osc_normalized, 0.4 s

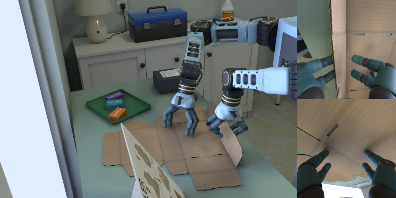R 504 -113 24, 31 23 -92, -60 80 0, 81, tips 19 -49 131, 19 49 131, -19 48 131, -19 -48 131. L 381 4 31, 13 -2 -99, 98 -17 13, 26, tips 19 17 109, 19 -24 109, -19 -25 110, -19 17 109. Base. Camera 841 806 661, -22 -86 -46, -96 27 -6

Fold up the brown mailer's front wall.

[0.000, 0.000, 0.000, 0.000, 0.000, 0.000, -0.19, -0.002, 0.006, -0.003, 0.000, -0.007, -0.003, 0.000, 0.000, 0.000, 0.000, 0.000, 0.000, -0.003, -0.001, 0.001, 0.000, 0.000, 0.000, 0.67, 0.000, -0.039, 0.000, 0.000, 0.000, 0.000, 0.000, 0.000, 0.000, 0.000, -0.036, 0.000, 0.000, 0.000, 0.000]
